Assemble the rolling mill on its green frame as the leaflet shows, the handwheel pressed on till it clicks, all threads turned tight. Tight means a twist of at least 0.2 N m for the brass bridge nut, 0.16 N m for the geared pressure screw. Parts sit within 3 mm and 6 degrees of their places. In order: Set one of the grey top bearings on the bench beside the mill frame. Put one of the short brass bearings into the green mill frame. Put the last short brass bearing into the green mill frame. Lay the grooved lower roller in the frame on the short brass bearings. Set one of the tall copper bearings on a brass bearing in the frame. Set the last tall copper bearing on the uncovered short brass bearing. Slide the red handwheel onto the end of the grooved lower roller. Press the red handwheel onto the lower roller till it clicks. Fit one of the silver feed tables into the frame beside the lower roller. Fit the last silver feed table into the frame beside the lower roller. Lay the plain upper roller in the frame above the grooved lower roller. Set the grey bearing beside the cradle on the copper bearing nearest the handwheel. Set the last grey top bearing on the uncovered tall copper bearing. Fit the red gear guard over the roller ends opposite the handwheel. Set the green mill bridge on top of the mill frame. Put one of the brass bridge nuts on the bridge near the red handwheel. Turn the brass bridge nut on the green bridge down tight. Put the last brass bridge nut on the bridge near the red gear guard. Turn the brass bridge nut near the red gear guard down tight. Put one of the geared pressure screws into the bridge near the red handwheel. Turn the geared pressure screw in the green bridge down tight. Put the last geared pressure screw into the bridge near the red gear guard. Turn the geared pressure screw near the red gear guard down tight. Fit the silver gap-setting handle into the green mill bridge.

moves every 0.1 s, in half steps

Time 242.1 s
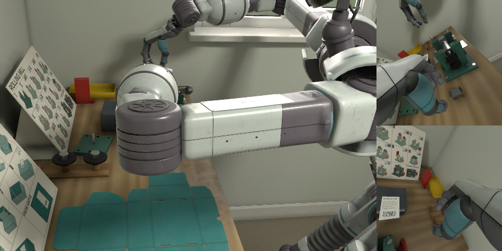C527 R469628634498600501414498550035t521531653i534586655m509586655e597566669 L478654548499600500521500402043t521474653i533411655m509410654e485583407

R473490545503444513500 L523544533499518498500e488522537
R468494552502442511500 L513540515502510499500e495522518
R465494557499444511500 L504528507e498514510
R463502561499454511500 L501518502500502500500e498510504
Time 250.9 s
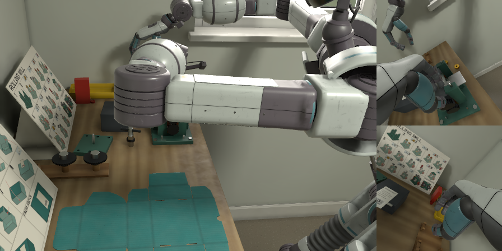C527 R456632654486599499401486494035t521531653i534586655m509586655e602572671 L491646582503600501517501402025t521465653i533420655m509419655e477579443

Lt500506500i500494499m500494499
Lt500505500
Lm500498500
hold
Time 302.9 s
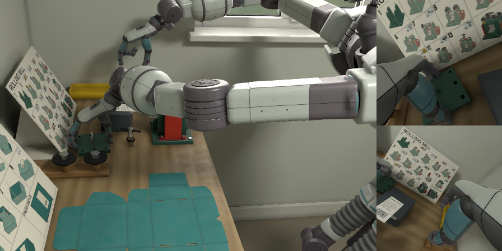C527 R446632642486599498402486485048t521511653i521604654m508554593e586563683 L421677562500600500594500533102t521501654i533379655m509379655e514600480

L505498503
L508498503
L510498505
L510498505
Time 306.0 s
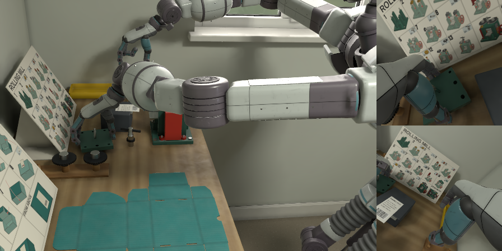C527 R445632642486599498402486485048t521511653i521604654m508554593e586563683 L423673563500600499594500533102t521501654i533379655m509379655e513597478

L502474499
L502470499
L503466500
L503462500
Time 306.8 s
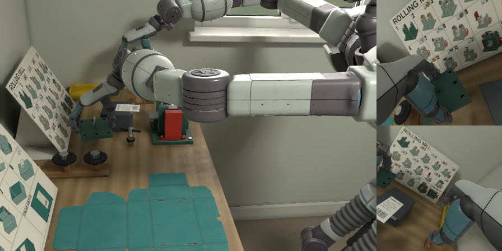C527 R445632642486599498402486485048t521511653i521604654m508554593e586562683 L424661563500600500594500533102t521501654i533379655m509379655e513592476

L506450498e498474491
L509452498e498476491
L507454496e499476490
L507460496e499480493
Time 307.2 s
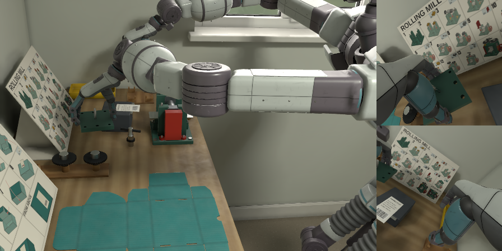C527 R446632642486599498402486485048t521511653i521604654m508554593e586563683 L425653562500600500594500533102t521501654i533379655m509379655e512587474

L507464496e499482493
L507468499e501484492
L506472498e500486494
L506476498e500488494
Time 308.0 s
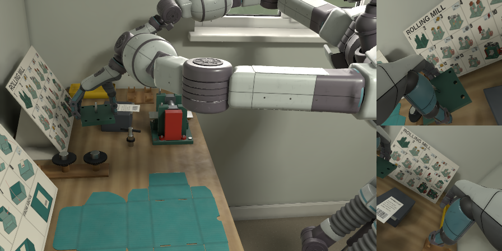C527 R446632642486599498402486485048t521511653i521604654m508554593e586562683 L426648562500600499594500533102t521501654i533379655m509379655e512584472

hold
L510486502
L515484502
L522484504t502467500i499517502m499518500
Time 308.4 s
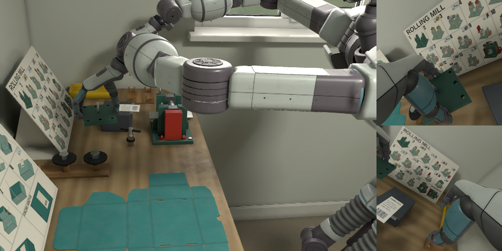C527 R445632642486599498402486485048t521511653i521604654m508554593e586563683 L428647562500600499594500533102t521501654i533379655m509379655e512584471

L525482504
L531482508500502500500e501488492
L534480508e501486489
L539478511500502500500e501488489
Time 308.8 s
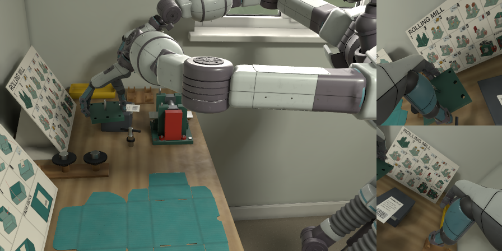C527 R445632642486599498402486485048t521511653i521604654m508554593e586563683 L435645564499600499595501532102t522501654i533379655m509379655e512582469

L545478511e501490489
L549474513500504500500e501486489
L553476512e501486492
L557474514500506497500e501486492
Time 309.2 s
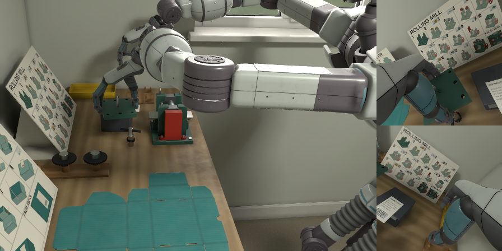C527 R446632642486599498402486485048t521511653i521604654m508554593e586563683 L445642566499600499595501530102t523501654i533379655m509379655e512580467

L561472515499506498500e502484487
L567470516500508500500e501484489
L571470517500508500500e502482487
L572470519500510500500t499467500e502482493
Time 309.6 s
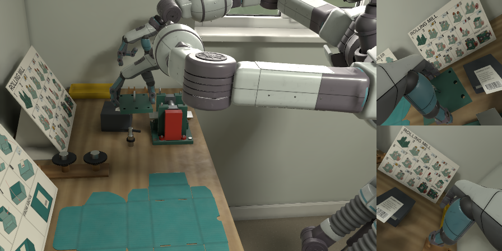C527 R446632642486599498402486485048t521511653i521604654m508554593e586563683 L460638570499600499597501524102t523501654i533379655m509379655e513578464

L572470519500508500500e502482499
L568472517499508498500e500488503
L563472517499506498500e500486503
L557476514499506498500e501482504
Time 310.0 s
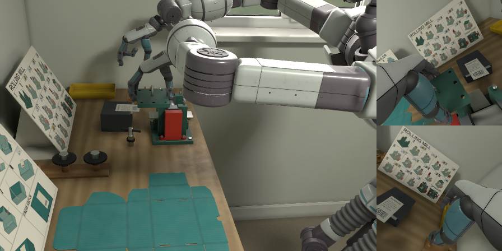C527 R446632642486599498402486485048t521511653i521604654m508554593e586563683 L474634574498600499598502518102t522501654i533379655m509379655e513575464

L554476513e501486507
L550478512500502500500e499492508
L547484512500502500500e499492508
L539482511500502500500e501486510
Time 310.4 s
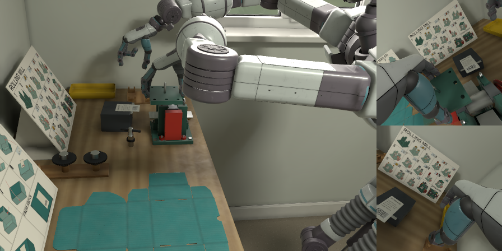C527 R446632642486599498402486485048t521511653i521604654m508554593e586563683 L484632576498600499599502516102t522501654i533379655m509379655e513574465

L536482511e501488510
L534488508499502498500e499496508
L528490505e500498506
L517494504e500498503
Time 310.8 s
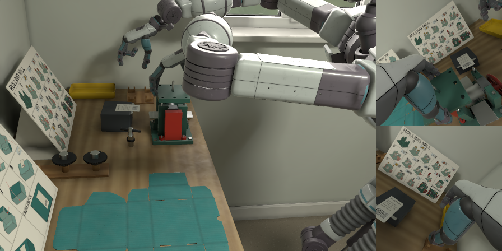C527 R446632642486599498402486485048t521511653i521604654m508554593e586562683 L490631578498600499599502515102t522501654i533379655m509379655e513573467

L510500502e500500503
hold
hold
hold
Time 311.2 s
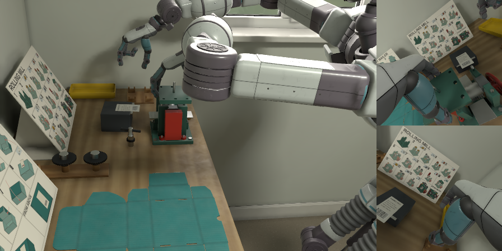C527 R446632642486599498402486485048t521511653i521604654m508554593e586562683 L491632578498600498599502515102t522501654i533379655m509379655e513573467

L503490500
L503492503
L501492513
L499492523
L498494534e499494533
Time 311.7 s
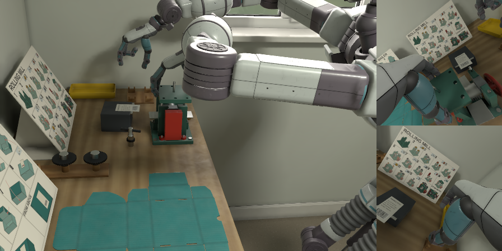C527 R446632642486599498402486485048t521511653i521604654m508554593e586562683 L491632580499600498599502515102t522501654i533379655m509379655e513574470

L497494540e499496535
L497494542e500498540
L496494541e502496541
L496494535e502496536
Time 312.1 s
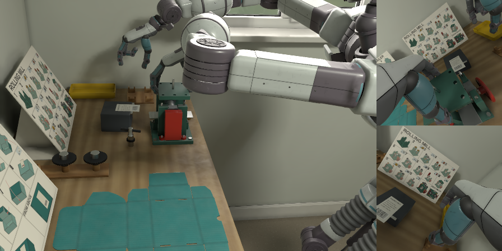C527 R446632643486599498402486485048t521511653i521604654m508554593e586562683 L490633590499600498599501515102t522501654i533379655m509379655e513574479

L498496528501502502500e501502528
L500498521e500502516
L499498511e501500513
L501496504e501500507
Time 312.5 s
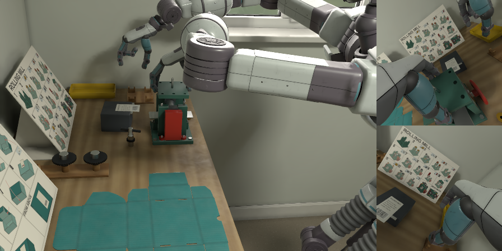C527 R446632643486599498402486485048t521511653i521604654m508554593e586563683 L489635595499600499599502514102t522501654i533379655m509379655e513575484

L503498500e500500500
L502498499e500500500
L502500499e500502500
L503500500e500500500
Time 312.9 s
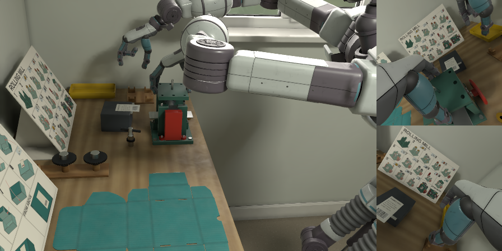C527 R446632642486599498402486485048t521511653i521604654m508554593e586563683 L489637595498600499599502514102t522501654i533379655m509379655e513576484

L503502500e500502503
L503502500e500502503
Le500500500
L501496502t499467500i500517502m500517499
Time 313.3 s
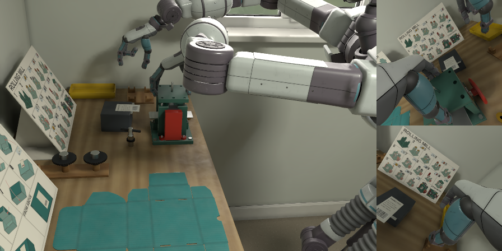C527 R446632642486599498402486485048t521511653i521604654m508554593e586563683 L489639595498600499599502515102t521501654i533379655m509379655e513577484

L501496502
L503498500
L505496496
L504496499
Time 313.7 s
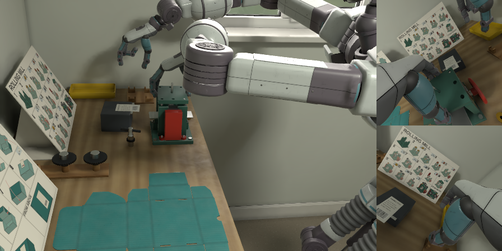C527 R446632642486599498402486485048t521511653i521604654m508554593e586563683 L489640594498600499599502515102t521501654i533379655m509379655e513578484

L503494503
L501498502e501496504
L503500500e500498500
L503504500e500502503
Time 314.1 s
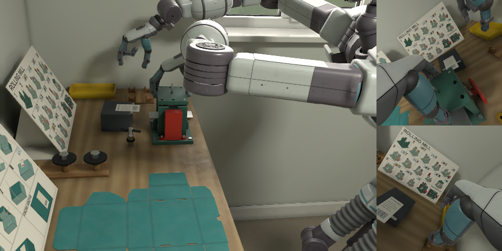C527 R446632642486599498402486485048t521511653i521604654m508554593e586562683 L489641595498600499599502515102t521501654i533379655m509379655e513578484

L501504502e500504503
L501496502e500498500
L503494500e500496500
Le500496500
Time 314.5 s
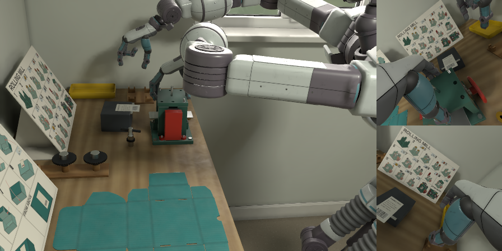C527 R446632642486599498402486485048t521511653i521604654m508554593e586563683 L489643595498600499599502515102t520501654i533379655m509379655e513579484

L503492500
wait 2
L503498500t501475501i500513502m500513500
Lt500492501i500504501m500505500
L503496500t500501500i500499500m500499500
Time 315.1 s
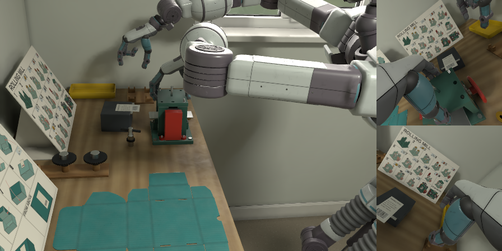C527 R446632642486599498402486485048t521511653i521604654m508554593e586563683 L489643595499600499599501515103t521501654i533378655m509378655e513579484

hold
L503496500t500501500
Li500500501m500499500
Lt500503500i500501501m500498500
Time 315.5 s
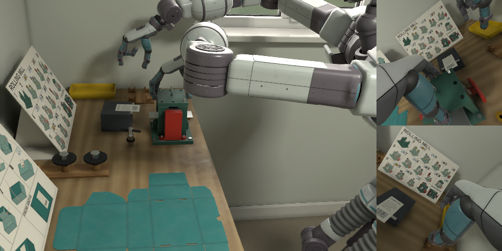C527 R446632642486599498402486485048t521511653i521604654m508554593e586563683 L489642595498600499599502514107t520503654i533376655m509376655e513579484

Lt500507499i500497499m500494500
Lt501508499i500494498m500494500
Li500493498m500497500
L499500498i500497499
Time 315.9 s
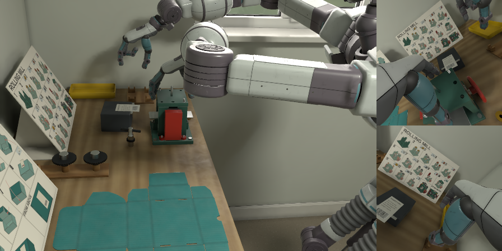C527 R446632642486599498402486485048t521511653i521604654m508554593e586563683 L489642595498600499599502514119t521512652i534370653m509370655e513579484

Lt500501500i500501501
L499500498
hold
hold
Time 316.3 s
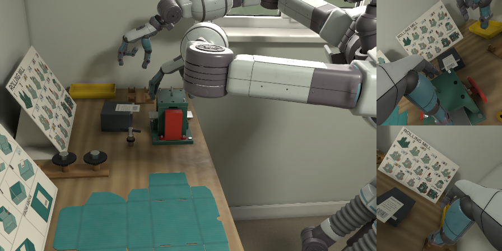C527 R446632642486599498402486485048t521511653i521604654m508554593e586563683 L489642595498600499599502514119t521513652i533371654m509370655e513579484

hold
Ri500502500m500500501
Rt500494501i503508501m499501514 L500500500
Rt500485501i506513502m498512538
Rt500481500i509519500m499547555
Rt500482498i508516498m501571543
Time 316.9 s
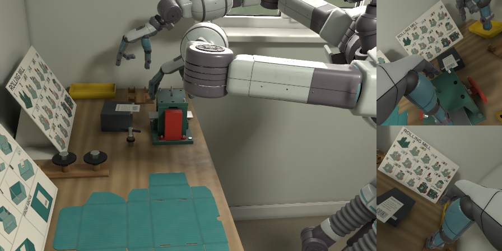C527 R446632642486599498402486485078t521497654i527620656m506569636e586563683 L489642595498600499599502514119t521513652i533371654m509370655e513579484

Ri506510498m503560519
Rm502529501
Rm501510499
hold
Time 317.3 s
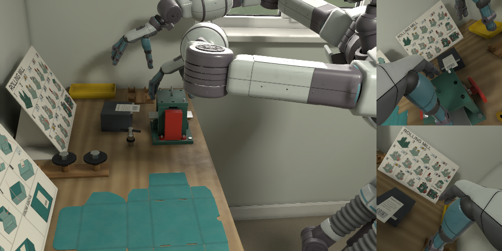C527 R446632642486599498402486485119t521486652i533630654m509628654e586563683 L489642595498600499599502514119t521513652i533371654m509370655e513579484

R504502499t500507501i500495501m500496500 L500494500
R516508500500498500500t500510501i500492501m500491500 L500480500
R530516501500496500500t500512501i500490500m500489500 L500460500e501474502
R543524500502494499500t500511500i500490500m500489500 L500444500e503464503
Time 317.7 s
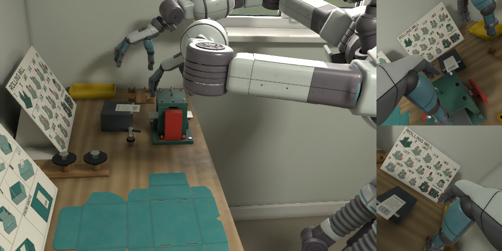C527 R449634642486599498402486483104t521496653i533621655m509621654e589564684 L489638594498600499599502514119t521513652i533371654m509370655e513577484

R551528500500492497500t500510500i500490500m500489500 L501436492e502464490
R562534501499488496500t500510500i500490500m500489500 L497444460500504500500e500468455
R571542499500480494500t500510500i500490500m500489500 L495458425498510501500e500476415
R578548498502472493500t500511500i500490500m500490500 L490470394500516503500e503486383
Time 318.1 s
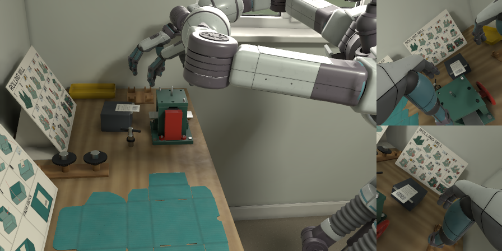C527 R462641643489599497404488474077t521509653i533607655m509607654e598567689 L488626586497600498599503511119t521513652i533371654m509370655e513570474

R582552497502468493500t500511500i500490500m500490500 L491484380501520504500e511494358
R582556497501468492500t500510500i500489500m500489500 L493494373501528504500e523498344
R577554499501472492500t500509500i500489500m500489500 L491494375501534507500e536504335
R567554500502478493500t500507500i500495500m500495500 L491498375502536506500e551512330
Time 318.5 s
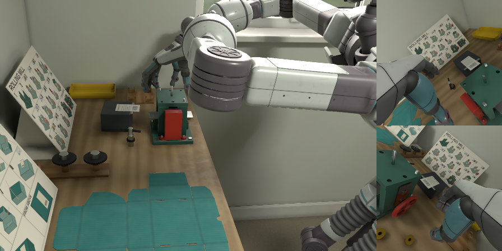C527 R480653642494600497412494452050t521522653i533593655m509593654e609574694 L486624560492600500599508490119t521513652i534371654m509370655e518569441

R552550499502484496500t500502500i500496500m500497500 L491506375502534506500e563518335
R538544498500490497500t500502500 L492508382502528506500e569518357
R527544500500494497500t500503500i500497500m500497500 L493514395503520503500e569520376
R514538501500496497500t500499500i500499500m500500501 L493520413503514500500e562520403
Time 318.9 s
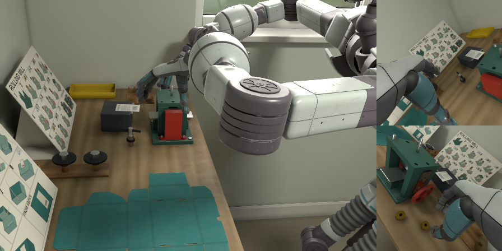C527 R489663642496600498417496445043t521526653i533589655m509589654e614577695 L484625535487599504594514469119t521513652i534371654m509370655e532573409

R506528500t500501500m500501500 L495526430502508499500e550520430
R501514502m500501500 L495532451500506500500e536520450
Rt500501500 L496532471e522518470
Rm500499500 L499520487
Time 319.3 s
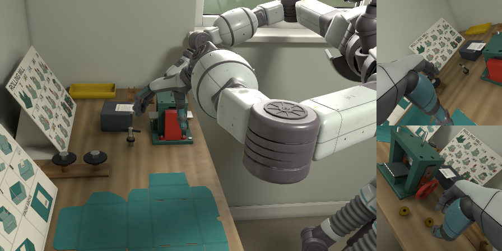C527 R490667642497600498417497444042t521527653i533589655m509590655e613578695 L483632523487599505592514464119t521513652i534371654m509370655e540577397

hold
L500502500500500500500
hold
R500502500
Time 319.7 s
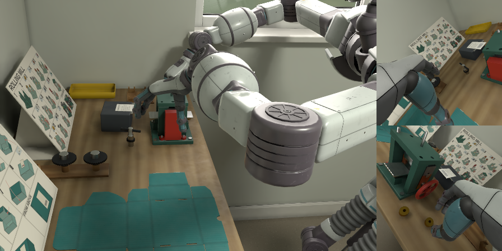C527 R490667642497600498417496444042t521527653i533589655m509589655e613578695 L483632523487599505592514464119t521513652i534371654m509370655e541578397

R502512496
R505524493
R505532493
R505534496
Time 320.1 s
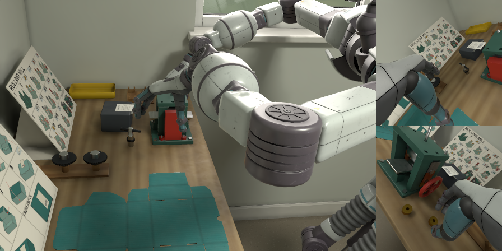C527 R491672641497600498417497444042t521527653i533589655m509589655e612579695 L483632523487599505592514464119t521513652i534371654m509370655e540578397

R503532497
R502526499
R500518500
R500514500
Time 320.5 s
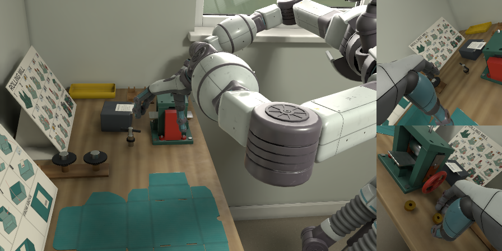C527 R491678641497600498417497444042t521527653i533589655m509589655e611581695 L483632523487599505592514464119t521513652i534371654m509370655e540578397

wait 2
Ri501499500m500499500
Rt500504500i501496500m500496500
Rt500505500i500495500m500495500
Ri500495500m500495500
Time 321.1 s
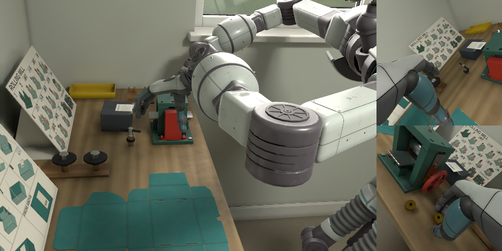C527 R491678641497600498417497444037t521528653i534585655m509586655e611581695 L483632523487599505592514464119t521513652i534371654m509370655e540578397

Rt500505500i500495500m500495500
Rt500505500i500495500m500495500 L498500501
Rt500506500i500495500m500495500
Rt500506500i500494500m500495500
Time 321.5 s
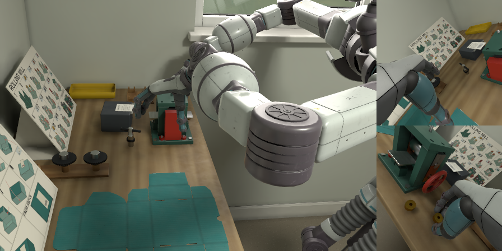C527 R491678641497600498417497444027t521532654i534579655m509579655e611581694 L483632523487599505592514464119t521513652i534371654m509370655e540578397

Rt500506500i500494500m500495500
Rt500507500i500494500m500495500
Rt500503500i500499500m500495500
Rt500502499m500498500
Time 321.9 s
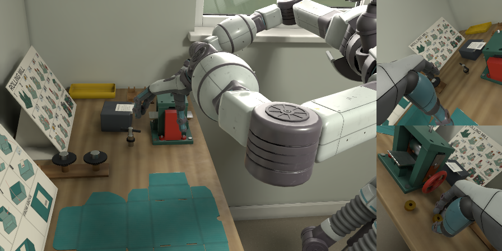C527 R491678640497600498417497444020t521534654i534575655m509574655e611581694 L483632523487599505592514464119t521513652i534371654m509370655e540578397

Rt500509498i499495499m500498499
Rt501515496i499492497m500496497
Rt502521495i498490497m500493497
hold
Rt502519495
